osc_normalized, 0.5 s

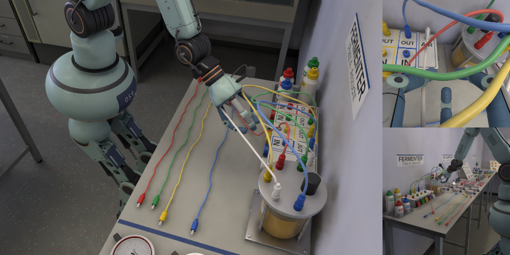R 561 -206 191, 73 -27 -63, -42 -90 -11, 31, tips 0 -24 147, 20 12 147, -20 12 147. Base. Camera 602 -826 756, -23 69 -69, 95 31 -1

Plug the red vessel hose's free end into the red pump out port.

[-0.228, 0.641, -0.110, 0.422, 0.339, -0.066, 0.56, 0.000, 0.000, 0.000, 0.000, 0.000, 0.000, 0.000, 0.000, 0.000, -0.007, 0.005, 0.002]
